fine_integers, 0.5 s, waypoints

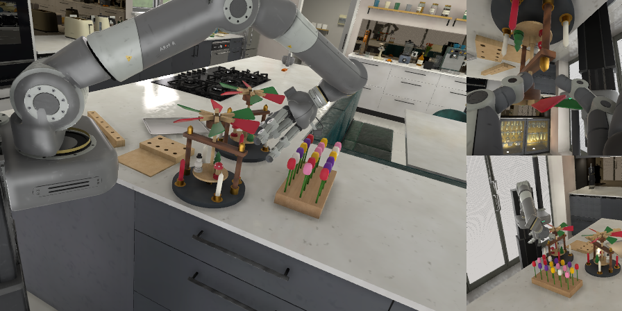R 584 -31 226, -57 44 -70, -60 -80 0, 31, tips 0 -28 175, 30 119 162, 0 26 178, -30 123 159. Base. Camera -23 -698 569, 56 71 -43, 82 -56 14
58388,-3108,22559,-25426,8510,10760,3137,0,-2825,17534,3034,11869,16219,0,2641,17796,-3034,12271,15884,0,0,0

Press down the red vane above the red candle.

55555,-970,19114,-25471,8547,10697,3147,0,-2809,17528,3034,12426,15659,0,2649,17790,-3034,12481,15687,4,0,2
